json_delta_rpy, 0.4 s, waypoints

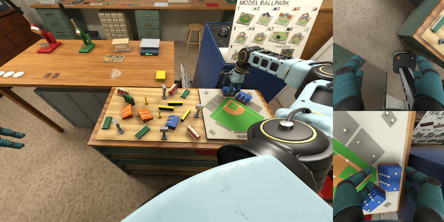R 390 -650 73, 8 -7 -99, 84 -53 11, 69, tips 18 -43 131, 19 42 131, -19 42 131, -19 -42 131. L 467 306 248, 0 0 -100, 0 -100 0, 112, tips 19 66 131, 19 -66 131, -19 -66 131, -19 66 131. Base. Head -32 53. Camera 116 -41 580, 51 -32 -80, -53 -85 0

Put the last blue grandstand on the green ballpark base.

{"right": {"position": {"x": 1.5, "y": 134.2, "z": 62.1}, "rotation": {"roll": 1.2, "pitch": 1.6, "yaw": 21.4}, "grip": 0.63, "thumb": {"thumb_x": 0.0, "thumb_y": -1.2, "thumb_z": -0.1}, "index": {"index_x": 0.0, "index_y": 2.1, "index_z": -0.1}, "middle": {"middle_x": 0.0, "middle_y": 2.1, "middle_z": -0.1}, "ring": {"ring_x": 0.0, "ring_y": -1.0, "ring_z": 0.0}}, "left": {"position": {"x": -0.2, "y": 0.3, "z": 0.0}, "rotation": {"roll": -0.1, "pitch": -0.1, "yaw": 0.0}}, "head": {"pan": 0.1, "tilt": 0.0}}
